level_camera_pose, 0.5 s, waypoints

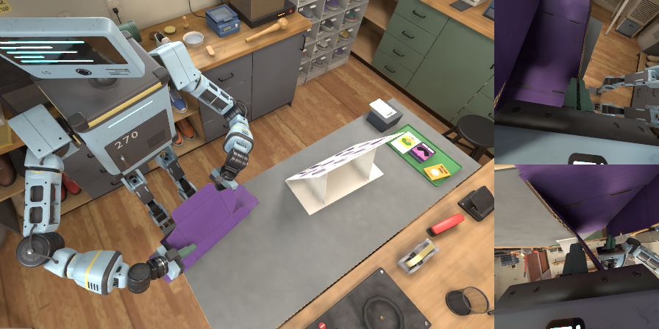R -197 1035 291, 66 46 59, -67 2 74, 0. L -139 1059 505, -50 74 -45, -69 -3 72, 3. Base. Camera 1114, 0 84 54, 100 -1 0
R451759323566546559433502574000 L465765376450574455431497572003 B500500500

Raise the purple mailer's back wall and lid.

R451765324565548560432501573000 L462768379480565426438550560000
